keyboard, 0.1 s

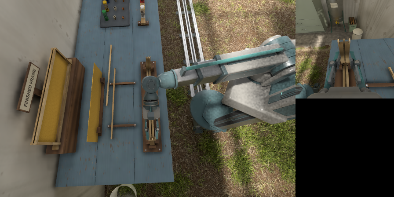R 5 637 41, 3 49 -87, -100 -1 -4, 25. Base. Camera 792, -2 95 32, 100 2 0

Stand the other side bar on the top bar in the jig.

> f4 w1 x25
